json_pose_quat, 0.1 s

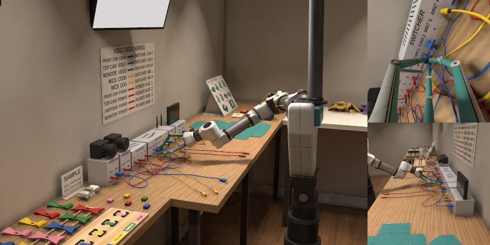R 775 -406 41, 89 3 -45, -45 9 -89, 7, tips 0 -15 200, 7 2 200, -5 3 201. Base. Camera -145 1704 717, 35 -91 -22, -93 -36 0
{"arm": {"position": [0.775, -0.406, 0.041], "rotation": [0.397, -0.581, 0.622, -0.344], "gripper": 0.007, "thumb": [0.000, -0.015, 0.200], "index": [0.007, 0.002, 0.200], "middle": [-0.005, 0.003, 0.201]}, "base": [0.000, 0.000, 0.000]}

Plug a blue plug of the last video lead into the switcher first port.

{"arm": {"position": [0.779, -0.403, 0.039], "rotation": [0.400, -0.569, 0.627, -0.351], "gripper": 0.000, "thumb": [0.000, -0.011, 0.199], "index": [0.005, -0.002, 0.199], "middle": [-0.002, -0.001, 0.199]}}
